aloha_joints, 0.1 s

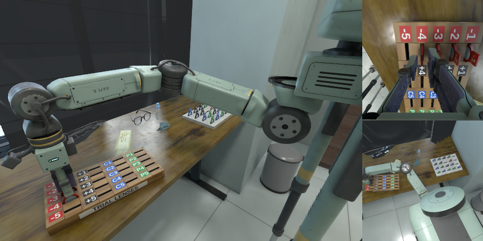R joints -5 104 -96 75 -75 88 8, 670 415 81, -1 0 -100, 95 -32 -1, 18. Torso joints 580. Base. Camera 238 523 451, 49 -75 -44, -83 -55 2
[-0.092, 1.808, -1.669, 1.311, -1.309, 1.542, 0.147, 0.15, 0.580, 0.000, 0.000, 0.000]

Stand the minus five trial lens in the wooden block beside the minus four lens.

[-0.019, 1.842, -1.637, 1.382, -1.285, 1.560, 0.150, 0.15, 0.580, 0.000, 0.000, 0.000]
